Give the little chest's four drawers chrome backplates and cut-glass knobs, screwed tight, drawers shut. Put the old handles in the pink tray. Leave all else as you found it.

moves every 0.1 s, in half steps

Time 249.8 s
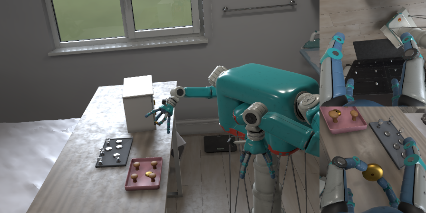C524 R473741725440558446456532584031t500478611i577500622m500522611r418500619e576722774 L568706549501600499441501581126t500573623i573500623m500427623r427500623e634675514

R453494412561464499500
R460494397558464496500
R468494388555464495500
R477496392549468495500
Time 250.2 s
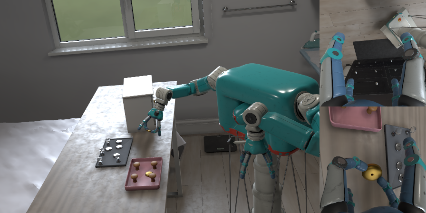C524 R462741701456582464431495572030t500478611i577500622m500521611r418500619e537711775 L568706549501600499441501581126t500573623i573500623m500427623r427500623e634675514

R485500402542472493500
R488502405535474491500e357498389
R488506397532472488500e371520363
R490510384532468483500e384524344
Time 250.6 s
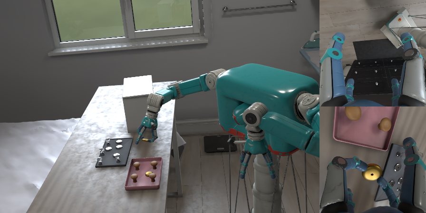C524 R458743680468593481417482553030t500478611i577500622m500521611r417500619e508707756 L569706549501600499441501581126t500573623i573500623m500427623r427500623e634675514

R486516374531462479500
R485524370528458476500
R483532383521458474500
R482534405515462476500
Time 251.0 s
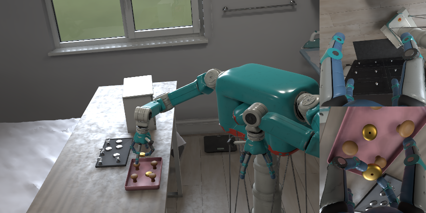C524 R454749655489599496403490523030t500478611i577500622m500521611r417500619e492709724 L568706549501600499441501581126t500573623i573500623m500427623r427500623e634675514

R485528433510472480500
R491520461504482486500
R498510482500490494500
R504504494
